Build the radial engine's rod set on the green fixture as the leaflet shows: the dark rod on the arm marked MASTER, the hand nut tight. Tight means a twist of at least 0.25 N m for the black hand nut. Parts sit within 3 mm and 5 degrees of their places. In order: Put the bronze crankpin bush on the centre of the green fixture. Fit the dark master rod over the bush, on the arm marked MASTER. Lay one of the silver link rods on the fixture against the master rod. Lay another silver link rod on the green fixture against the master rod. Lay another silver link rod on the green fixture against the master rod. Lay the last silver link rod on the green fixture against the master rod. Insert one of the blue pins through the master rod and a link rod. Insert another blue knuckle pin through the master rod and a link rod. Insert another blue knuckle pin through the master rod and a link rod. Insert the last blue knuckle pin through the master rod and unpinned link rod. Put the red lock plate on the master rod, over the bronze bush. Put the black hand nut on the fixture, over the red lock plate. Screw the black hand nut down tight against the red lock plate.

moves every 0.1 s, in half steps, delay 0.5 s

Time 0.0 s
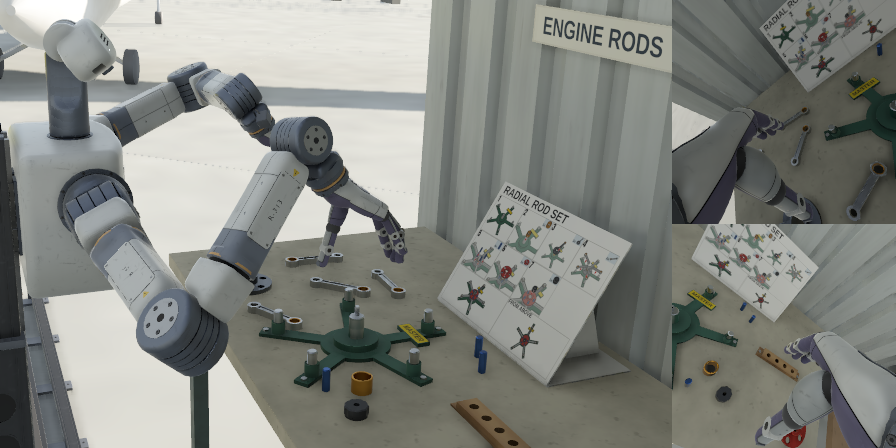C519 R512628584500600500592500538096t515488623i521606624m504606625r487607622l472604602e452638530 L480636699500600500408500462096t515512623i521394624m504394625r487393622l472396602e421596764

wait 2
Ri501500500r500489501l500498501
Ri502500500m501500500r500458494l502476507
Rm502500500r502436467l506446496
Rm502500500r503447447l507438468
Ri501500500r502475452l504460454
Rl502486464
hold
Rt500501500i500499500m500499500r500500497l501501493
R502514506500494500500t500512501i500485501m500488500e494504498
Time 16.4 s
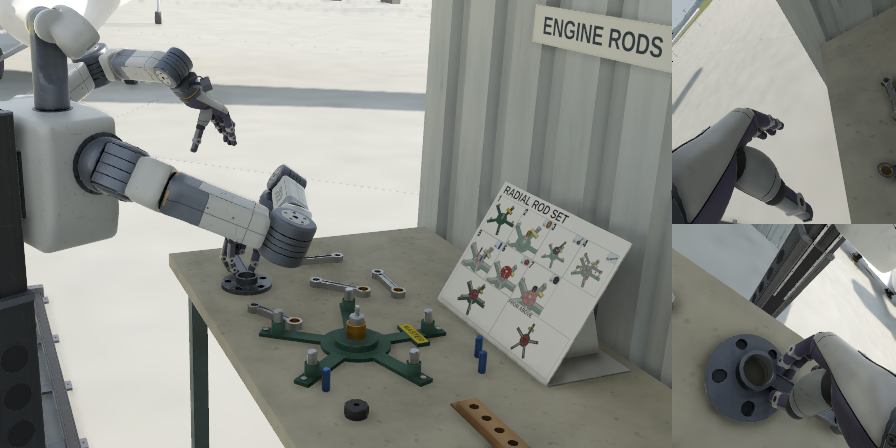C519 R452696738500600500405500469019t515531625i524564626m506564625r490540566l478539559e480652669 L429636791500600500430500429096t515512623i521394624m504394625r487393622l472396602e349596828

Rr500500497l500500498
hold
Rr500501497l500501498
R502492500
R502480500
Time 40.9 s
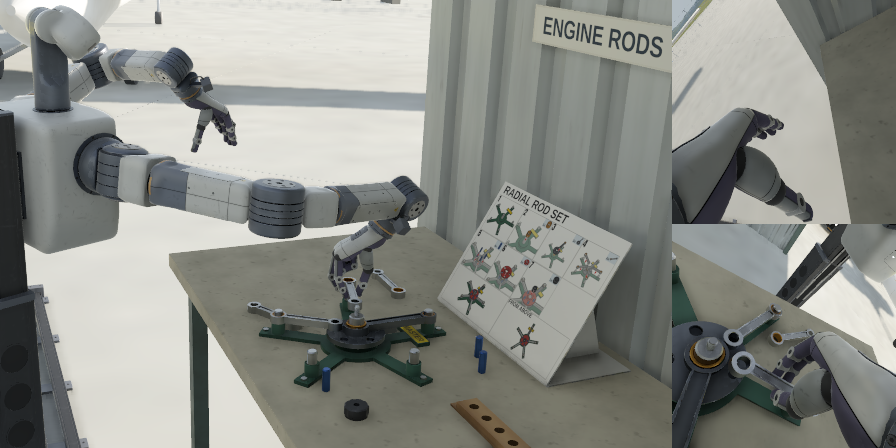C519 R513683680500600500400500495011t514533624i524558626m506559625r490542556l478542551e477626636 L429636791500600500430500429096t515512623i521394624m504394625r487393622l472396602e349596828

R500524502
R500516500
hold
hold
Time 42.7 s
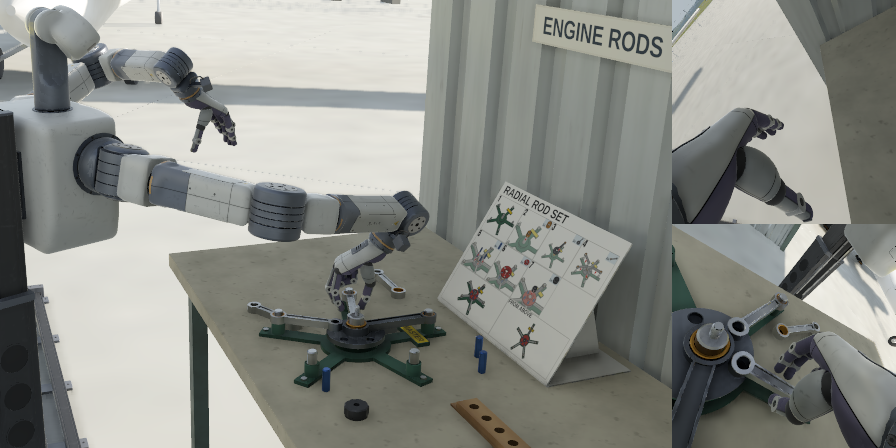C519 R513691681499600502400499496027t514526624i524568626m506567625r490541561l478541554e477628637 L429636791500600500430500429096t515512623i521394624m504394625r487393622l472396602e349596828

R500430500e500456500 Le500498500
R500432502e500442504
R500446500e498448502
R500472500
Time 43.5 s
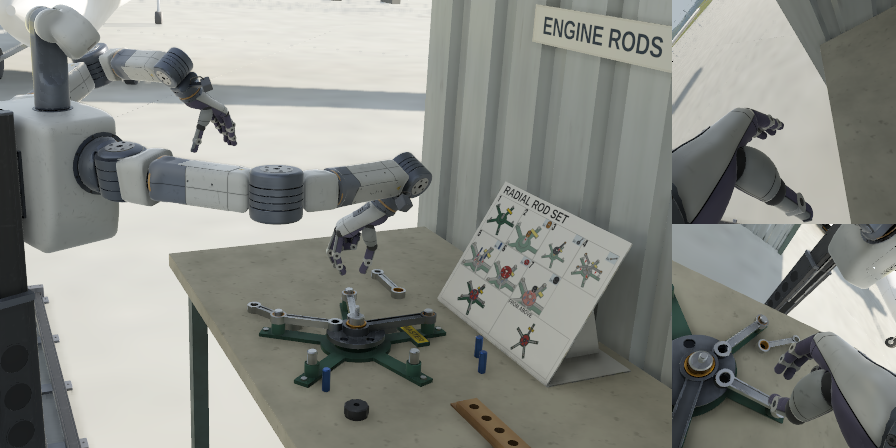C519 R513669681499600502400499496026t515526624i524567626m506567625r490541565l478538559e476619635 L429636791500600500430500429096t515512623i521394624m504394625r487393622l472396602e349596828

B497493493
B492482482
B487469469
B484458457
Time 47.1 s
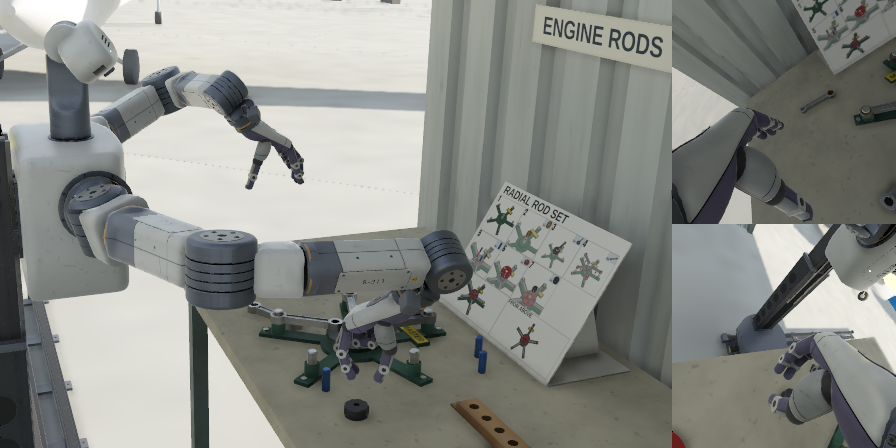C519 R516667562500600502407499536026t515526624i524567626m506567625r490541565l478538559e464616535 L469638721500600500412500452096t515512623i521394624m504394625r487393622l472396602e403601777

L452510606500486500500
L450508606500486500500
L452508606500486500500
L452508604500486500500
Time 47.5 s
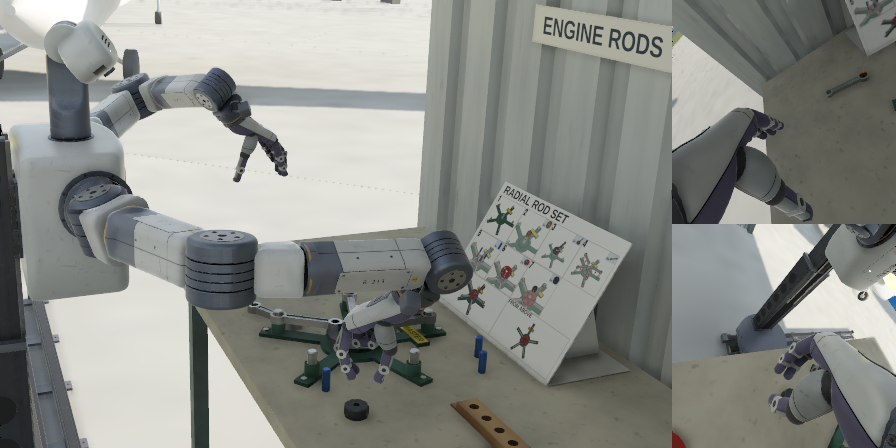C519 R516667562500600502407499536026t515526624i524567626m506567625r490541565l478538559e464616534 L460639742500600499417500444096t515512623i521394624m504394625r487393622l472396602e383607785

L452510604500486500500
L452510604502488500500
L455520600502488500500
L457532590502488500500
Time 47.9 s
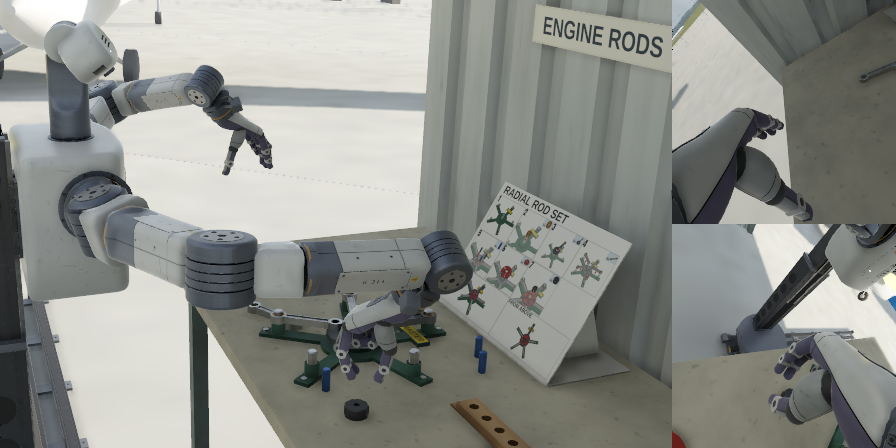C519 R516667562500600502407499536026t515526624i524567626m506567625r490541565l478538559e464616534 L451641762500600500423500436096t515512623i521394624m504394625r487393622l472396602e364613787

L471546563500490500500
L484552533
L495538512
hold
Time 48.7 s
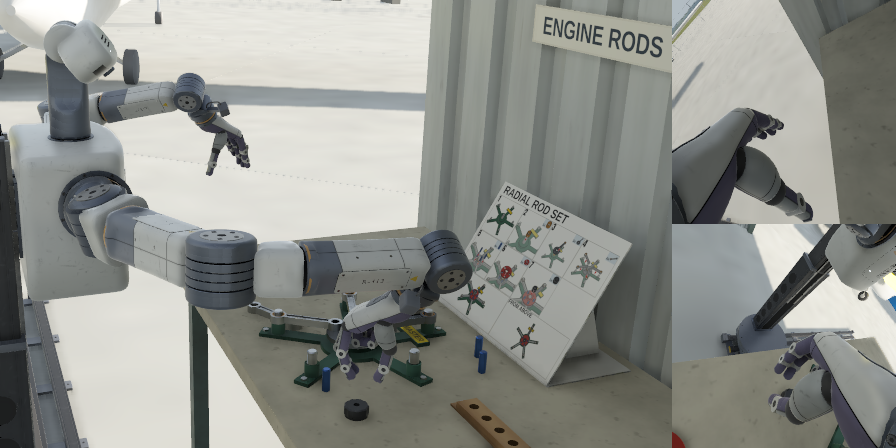C519 R516667562500600502407499536026t515526624i524567626m506567625r490541565l478538559e464616534 L437652793500600500432500426096t515512623i521394624m504394625r487393622l472396602e339621784

R502500504500498498500
R506502508500496494500
R511504515501494490500
R517504521499490484500
R520506529499486480500
R526506535499482474500
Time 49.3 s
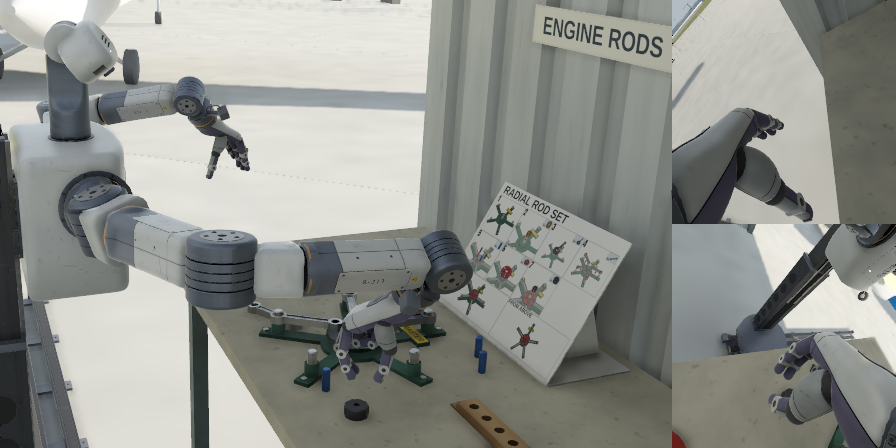C519 R516667562500600502407499536026t515526624i524567626m506567625r490541565l478538559e464616535 L437653793500600500432500426096t515512623i521394624m504394625r487393622l472396602e338621783

R532506544502480470500
R537504554502476464500
R541502562502474462500
R542502570502472458500e508490508
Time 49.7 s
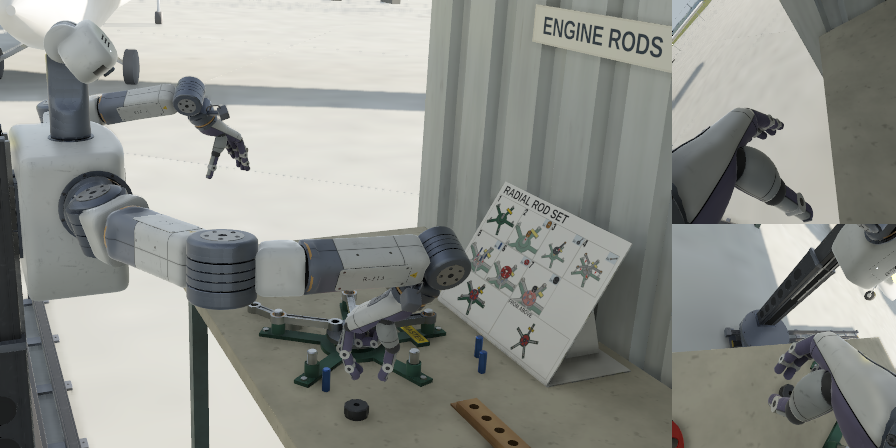C519 R518668564506600502405505532026t515526624i524567626m506567625r490541565l478538559e465616535 L437652793500600500432500426096t515512623i521394624m504394625r487393622l472396602e338621783

R546500581502470454500e511484513
R547498591503466452500
R545496603505466450500
R540496614509464450500
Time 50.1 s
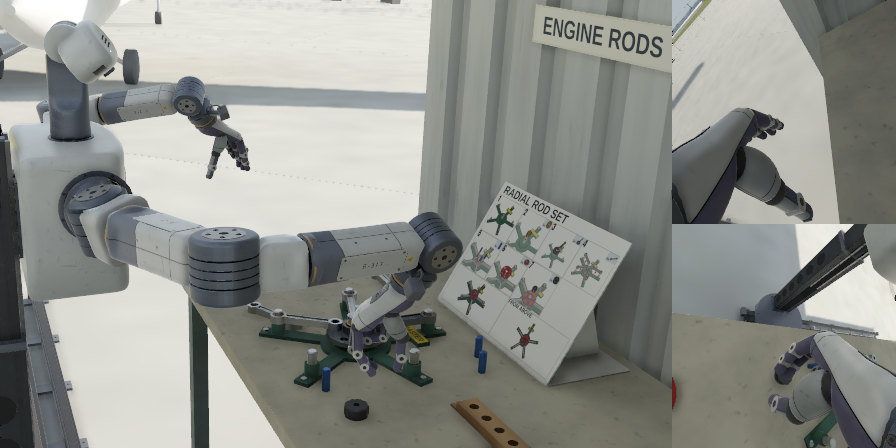C519 R525669573525597504405524520026t515526624i524567626m506567625r490541565l478538559e465615536 L437652793500600500432500426096t515512623i521394624m504394625r487393622l472396602e338621783

R535494630511462449500
R524492642515460449500e525494527
R510492655519456451500e524492529
R493488666525452451500e526492533
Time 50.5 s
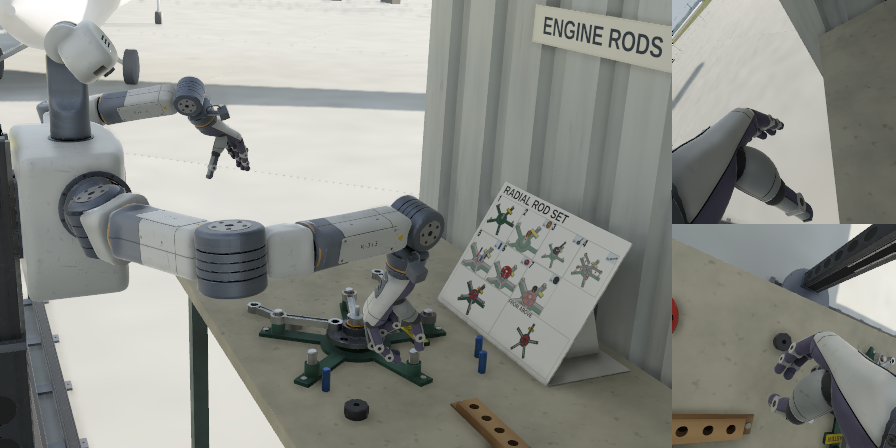C519 R535669588550586512414551501026t515526624i524567626m506567625r490541565l478538559e468613538 L437652793500600500432500426096t515512623i521394624m504394625r487393622l472396602e338621783

R473486677528450455500e528500536
R448482681534446460500e530498542
R422478686540442462500e530506542
R394470685544438464500e530504546
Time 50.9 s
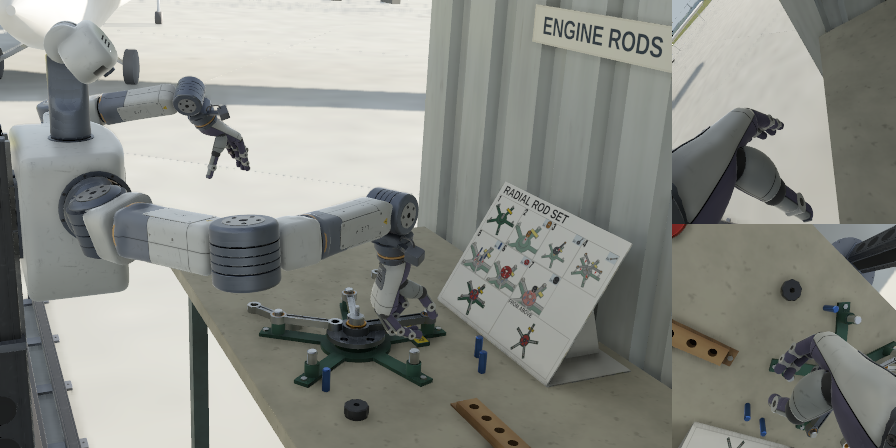C519 R543667612570564532437576486026t515526624i524567626m506567625r490541565l478538559e472612543 L437652793500600500432500426096t515512623i521394624m504394625r487393622l472396602e338621783

R368460677548432467500e530506548
R345444664552426469500e528506548
R330426643554422467500e525506549
R330416613552422463500e522502545
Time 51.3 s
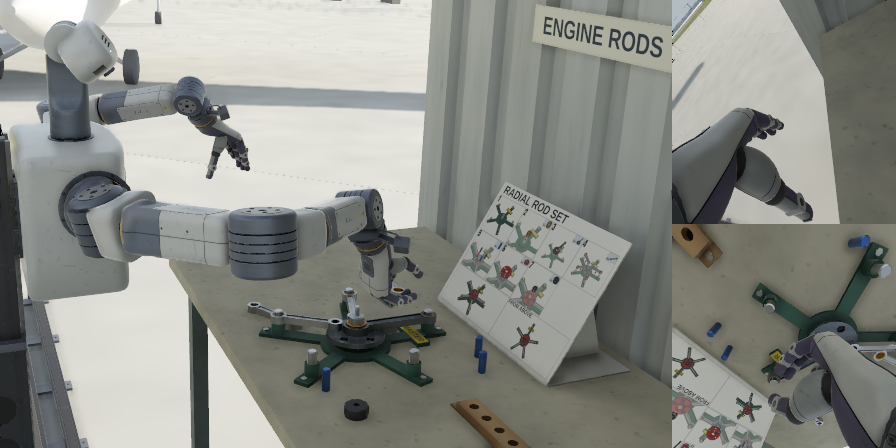C519 R539663647569533564468594486026t515526624i524567626m506567625r490541565l478538559e478611550 L437652793500600500432500426096t515512623i521394624m504394625r487393622l472396602e338621783

R339414582546426458500e518496541
R355420550540432456500
R366428529535436454500
R377440511531438450500e507486526
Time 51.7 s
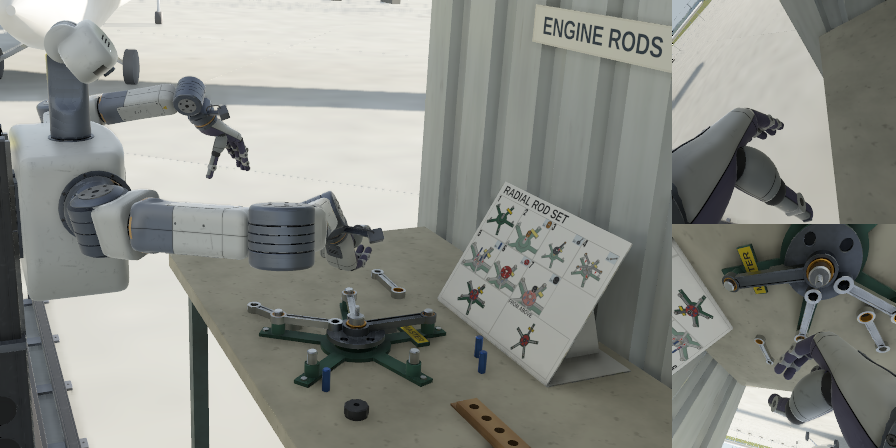C519 R514654683538496592493599507026t515526624i524567626m506567625r490541565l478538559e484612560 L437652793500600500432500426096t515512623i521394624m504394625r487393622l472396602e338621783

R384454500525440447500e507490522
R388472488521442447500e505490520
R395490478515444445500e505492518
R401506471513444443500e503486520
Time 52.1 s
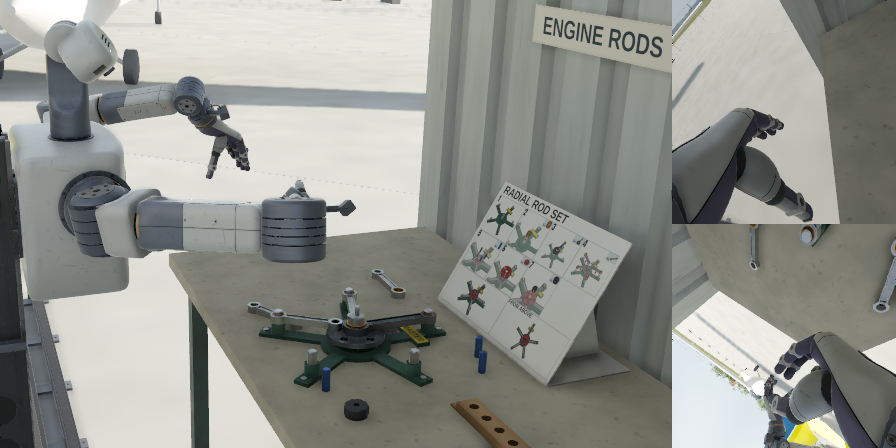C519 R481636701486464592507592538026t515526624i524567626m506567625r490541565l478538559e488612568 L437652793500600500432500426096t515512623i521394624m504394625r487393622l472396602e338621783

R414520465507446442500e503486522
R426536462503448442500e503486522
R442546461499452440500e503488520
R458556460497456438500e503490520
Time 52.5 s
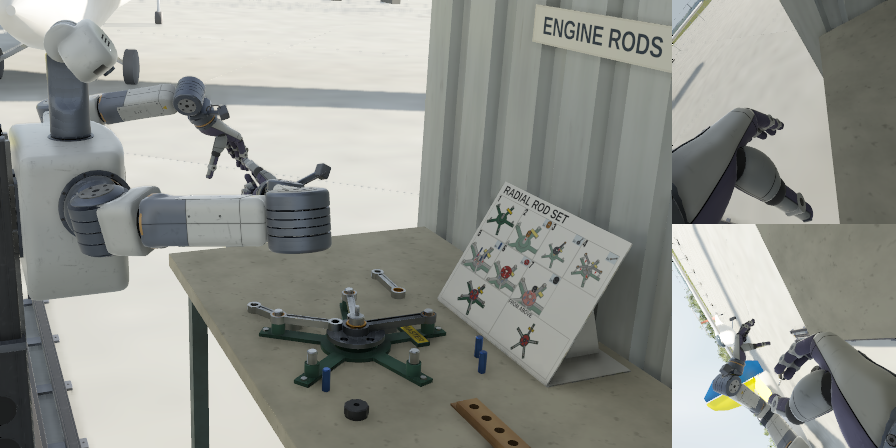C519 R456627701439462570517580558026t515526624i524567626m506567625r490541565l478538559e489609572 L437652793500600500432500426096t515512623i521394624m504394625r487393622l472396602e338621783

R478560463495460438500e503490518
R496562468493464438500e503486520
R509562472493470438500e501486522
R523556477493476438500e501488516
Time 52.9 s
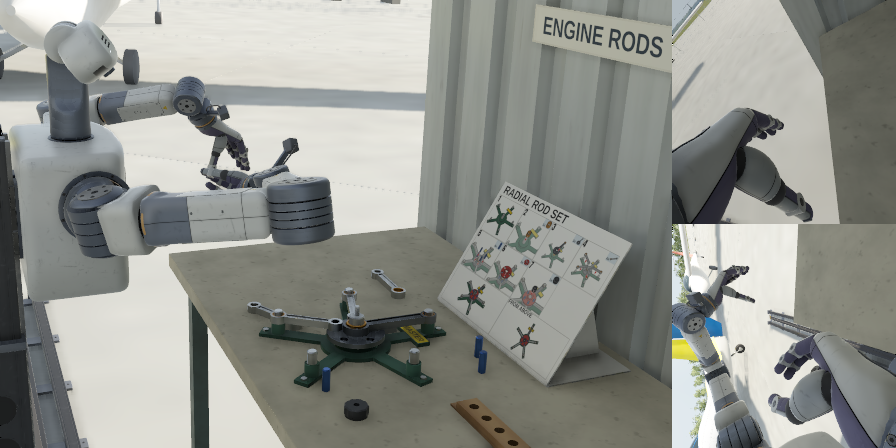C519 R438631693409488541522569569026t515526624i524567626m506567625r490541565l478538559e489607576 L437652793500600500432500426096t515512623i521394624m504394625r487393622l472396602e338621783

R535550482493478438500e501488518
R545544486493482438500e501488516
R552536493495488442500e501490514
R558528497497492444500e499490514
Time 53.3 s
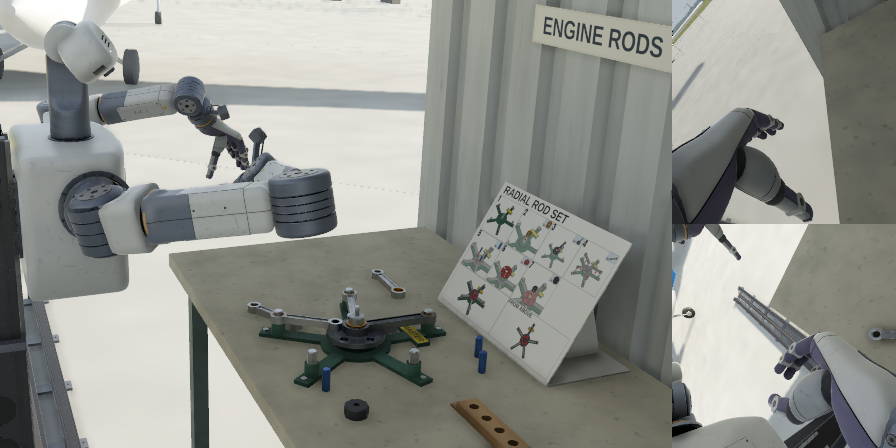C519 R432644685405528514529560574026t515526624i524567626m506567625r490541565l478538559e490605579 L437652793500600500432500426096t515512623i521394624m504394625r487393622l472396602e338621783

R560518501499494446500e499488514
R560510505499496448500e499486516
R560502507501498452500e499490514
R558496509502500456500e499494512
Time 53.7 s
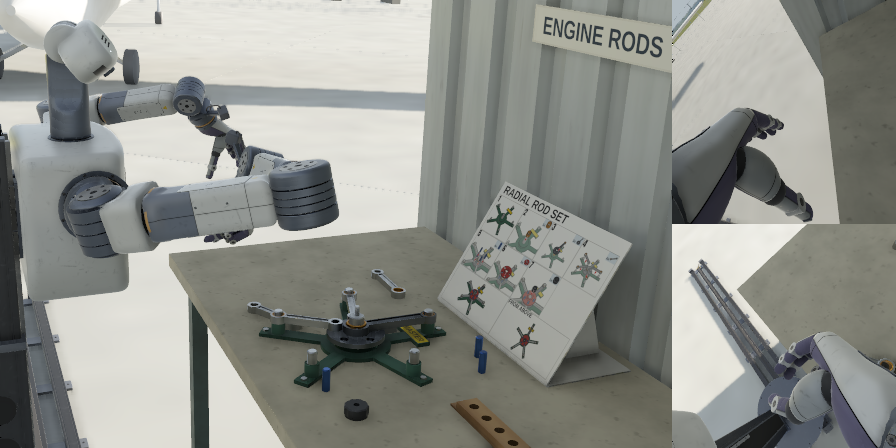C519 R439655680423564499540550577026t515526624i524567626m506567625r490541565l478538559e490603582 L437652793500600500432500426096t515512623i521394624m504394625r487393622l472396602e338621783

R553492511502502460500e499492512
R550488511504502462500e499494510
R544486510504502466500e499494510
R538484510503502472500e500496508
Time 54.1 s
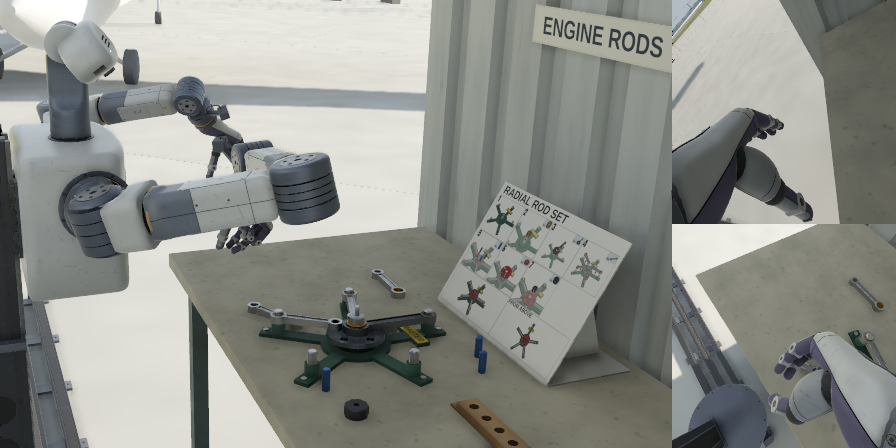C519 R451660680451587494552534578026t515526624i524567626m506567625r490541565l478538559e490601585 L437652793500600500432500426096t515512623i521394624m504394625r487393622l472396602e338621783

R532484510503504476500e500494508
R528486507503504480500e500496506
R522488505503502484500e500496504
R516490505503502488500e500496502
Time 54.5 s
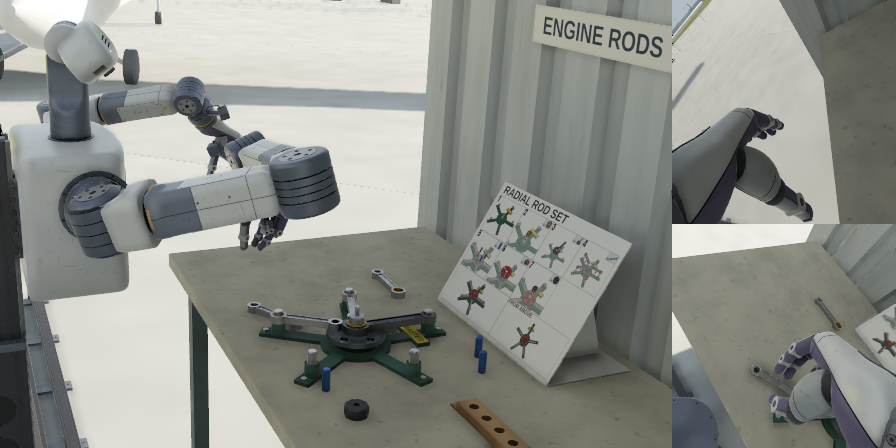C519 R463659682477597496560518578026t515526624i524567626m506567625r490541565l478538559e490599587 L437653793500600500432500426096t515512623i521394624m504394625r487393622l472396602e338621783

R510494503503502490500e500498502
hold
R502498500
hold
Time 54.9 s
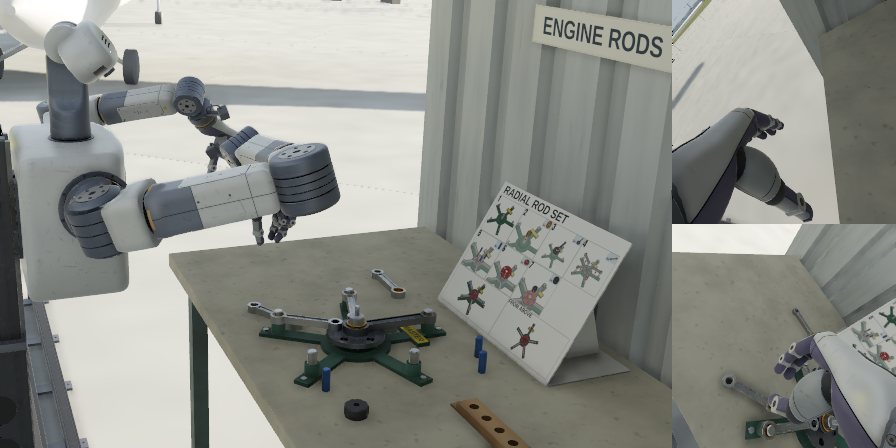C519 R470656684493600498564505577026t515526624i524567626m506567625r490541565l478538559e490599588 L437652793500600500432500426096t515512623i521394624m504394625r487393622l472396602e338621783

hold
hold
hold
R496502500500500504500
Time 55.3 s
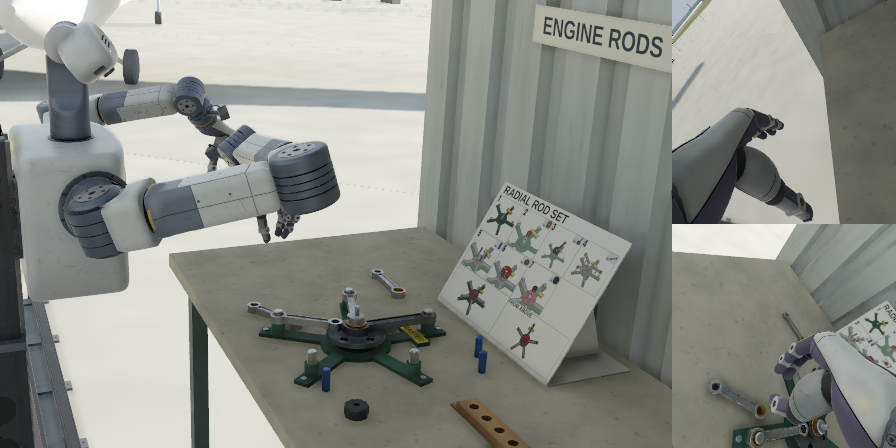C519 R473655684500600500565500576026t515526624i524567626m506567625r490541565l478538559e490598589 L437652793500600500432500426096t515512623i521394624m504394625r487393622l472396602e338621783

R490506501501502510500
R482508501503506516500e500502500
R472512501503510524500e502504498
R464512498502512532500e500502496
R454514500504516542500e500506496
R448512499503522548500e502510492
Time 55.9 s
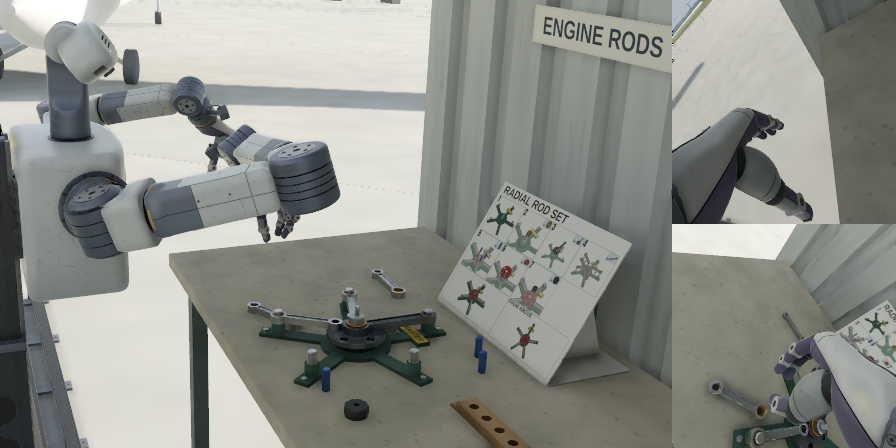C519 R472655684499600500565501576026t515526624i524567626m506567625r490541565l478538559e490598589 L437652793500600500432500426096t515512623i521394624m504394625r487393622l472396602e338621783

R440508501503526556500e502512494
R434502504503530562500e502512494
R430494506500534570500e502510492
R427486508498540576500e502512492
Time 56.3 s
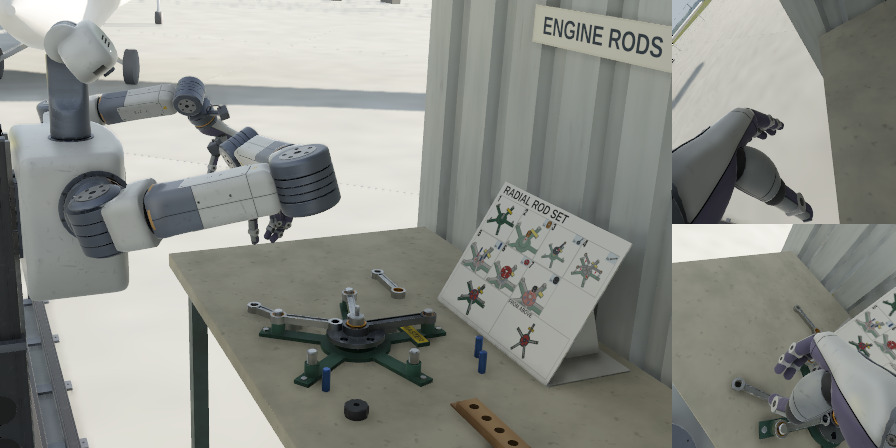C519 R465657685478598503569513571026t515526624i524567626m506567625r490541565l478538559e490599588 L437653793500600500432500426096t515512623i521394624m504394625r487393622l472396602e338621783

R429476510496544582500e503516490
R433468514491550588500e503516490
R441458519487554591500e503516490
R451448523483558597500e503518488
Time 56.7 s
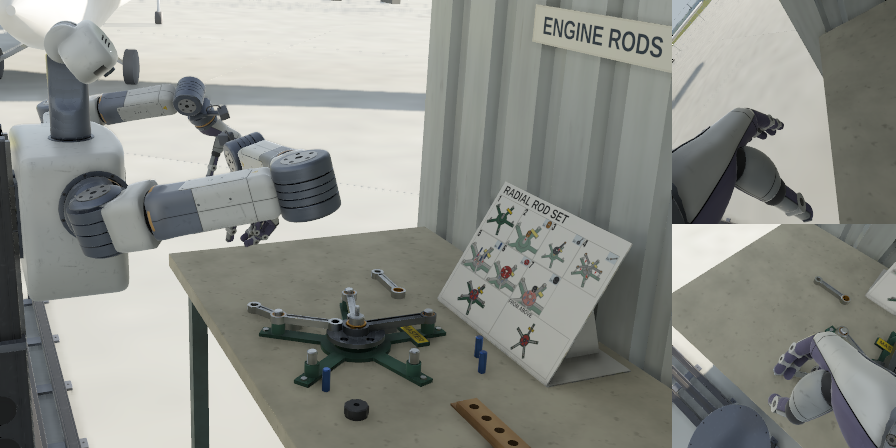C519 R453658685448585511572536560026t515526624i524567626m506567625r490541565l478538559e491601587 L437652793500600500432500426096t515512623i521394624m504394625r487393622l472396602e338621783

R464442528479560601500e503520488
R480438533472562607500e503520488
R498438536466564610500e503522486
R514438539464566612500e501522488
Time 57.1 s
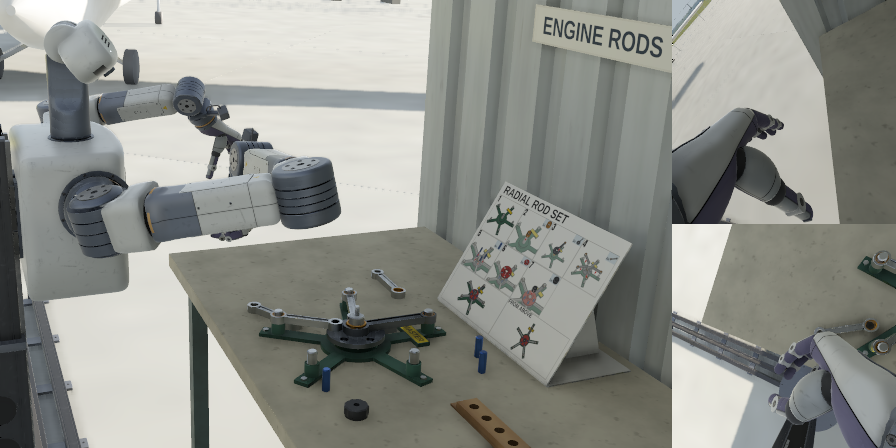C519 R438651689417547531556574537026t515526624i524567626m506567625r490541565l478538559e491603586 L437652793500600500432500426096t515512623i521394624m504394625r487393622l472396602e338621783

R531436548462570618500e500518492
R549434557461574624500e502514496
R569438560461578628500e502510502
R583452557461580632500e502506506
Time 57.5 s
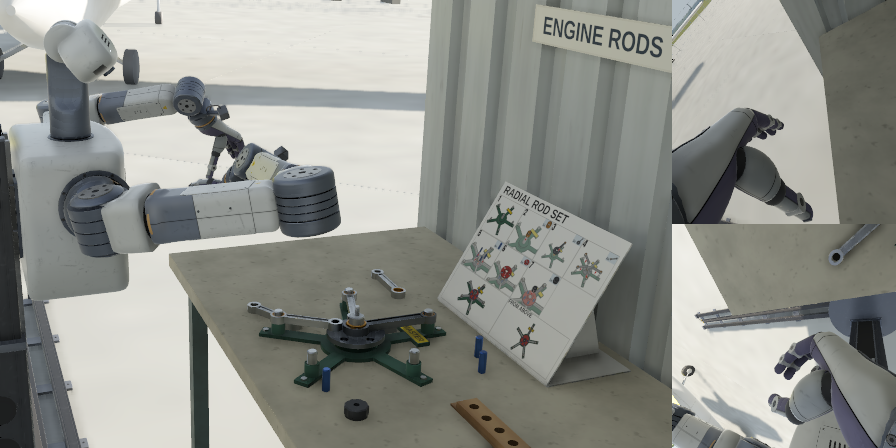C519 R432638696422497562504599510026t515526624i524567626m506567625r490541565l478538559e491606584 L437652793500600500432500426096t515512623i521394624m504394625r487393622l472396602e338621783

R592474545459578634500
R595500529459576632500
R589522515461576632500e502508504
R580542500461576628500e502508506
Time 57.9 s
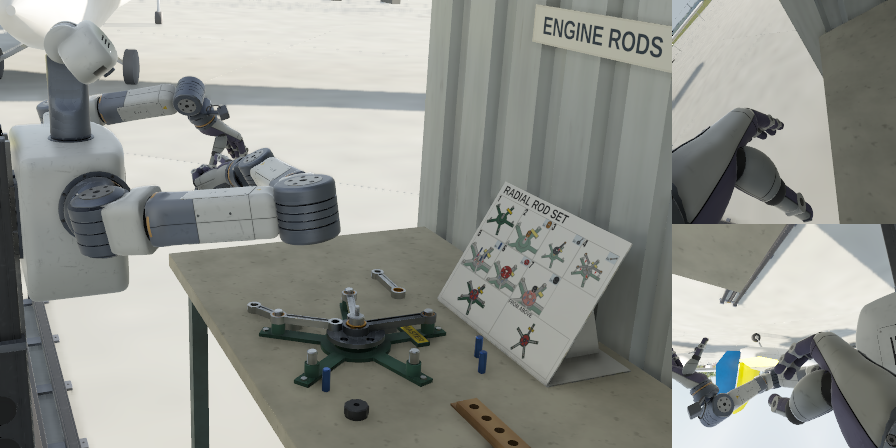C519 R441625706474474593433574503026t515526624i524567626m506567625r490541565l478538559e491609583 L437652793500600500432500426096t515512623i521394624m504394625r487393622l472396602e338621783

R565552489464574618500e501502510
R553556479466572606500e501500510
R538554472471568593500e501498510
R526550465474566581500e501496512
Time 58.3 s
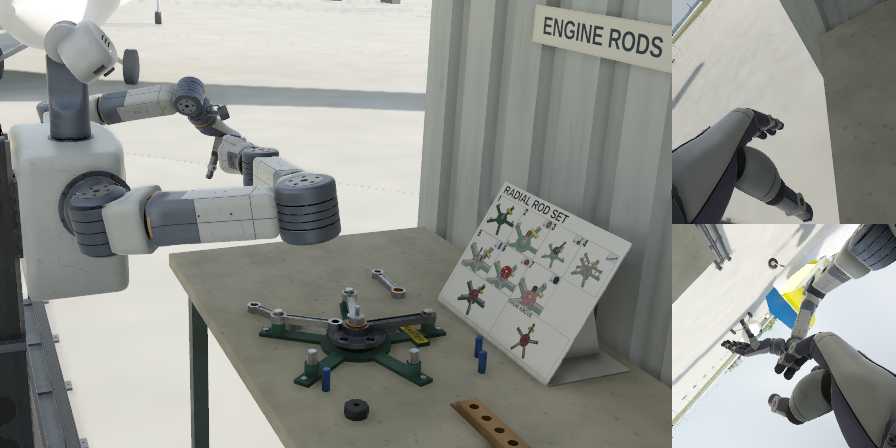C519 R461622714537507593407502537026t515526624i524567626m506567625r490541565l478538559e492609583 L437653793500600500432500426096t515512623i521394624m504394625r487393622l472396602e338621783

R516548459474564573500e501494510
R510546454475560565500e499490510
R505544452475558557500e499490512
R499540452475554549500e499492514
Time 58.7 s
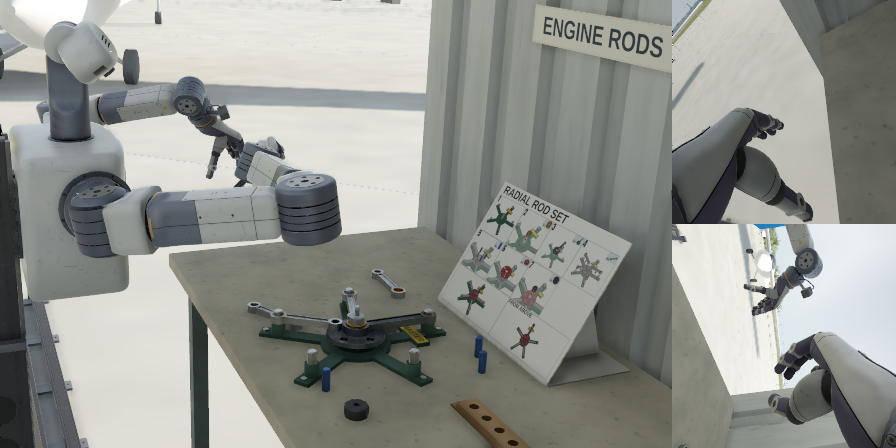C519 R474634711548562561454458578026t515526624i524567626m506567625r490541565l478538559e492610585 L437652793500600500432500426096t515512623i521394624m504394625r487393622l472396602e338621783

R494534454478550541500
R492528456480544533500
R492522458481540527500
R492518464483532523500
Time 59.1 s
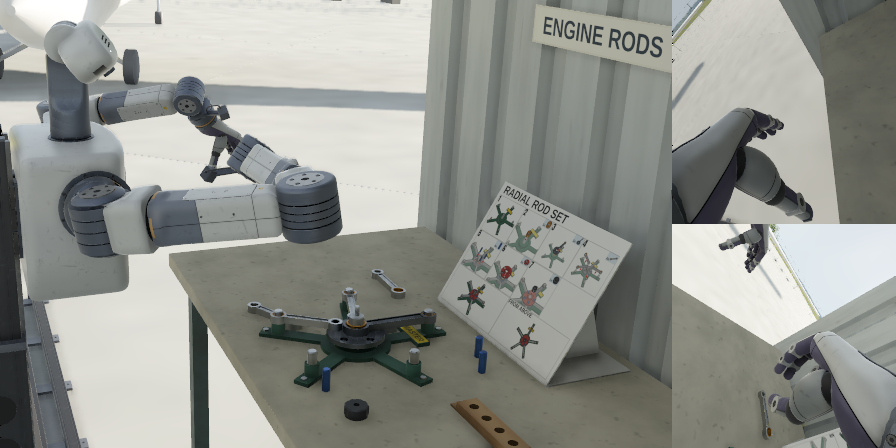C519 R477645701530590532510464593026t515526624i524567626m506567625r490541565l478538559e492609586 L437652793500600500432500426096t515512623i521394624m504394625r487393622l472396602e338621783

R494514470485526517500
R495510476489520513500
R497508482492516508500
R499504490496510506500
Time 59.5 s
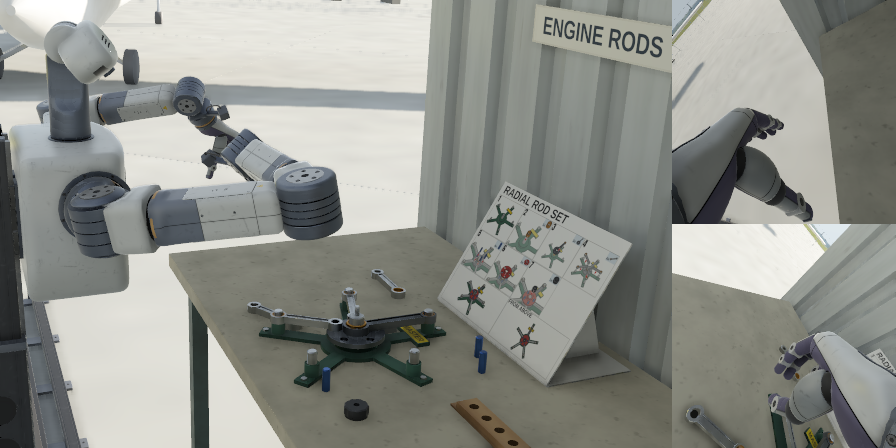C519 R475652692512599511547484587026t515526624i524567626m506567625r490541565l478538559e492608588 L437652793500600500432500426096t515512623i521394624m504394625r487393622l472396602e338621783

R498502496
hold
hold
hold
